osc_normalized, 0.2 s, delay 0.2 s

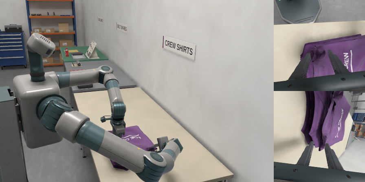R 651 -139 902, 12 81 -58, 8 57 82, 39. L 451 -19 942, 3 20 -98, 14 97 20, 60. Base. Camera -146 -1222 1750, 49 81 -33, 86 -52 1

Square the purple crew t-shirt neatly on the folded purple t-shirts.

[-0.019, 0.029, -0.008, -0.022, -0.002, 0.000, 0.39, 0.018, 0.010, -0.015, -0.035, 0.006, 0.000, 0.25, 0.000, 0.000, 0.000]
